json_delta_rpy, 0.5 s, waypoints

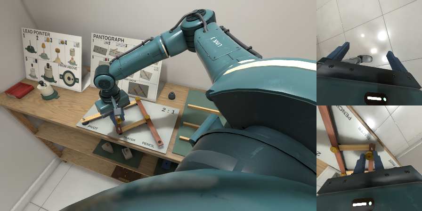R 456 -238 942, -1 0 -100, 15 99 0, 24. L 200 255 547, -31 47 -82, 92 -6 -38, 110. Base. Head -48 46. Camera 83 -60 1427, 46 -52 -72, -75 -66 0

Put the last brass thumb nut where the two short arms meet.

{"right": {"position": {"x": -1.5, "y": 1.7, "z": -16.0}, "rotation": {"roll": 0.3, "pitch": -0.3, "yaw": 0.1}, "grip": 0.00}, "left": {"position": {"x": -0.2, "y": -0.4, "z": 0.2}}, "base": {"forward": -0.1, "left": -0.1, "turn_left": 0.0}}
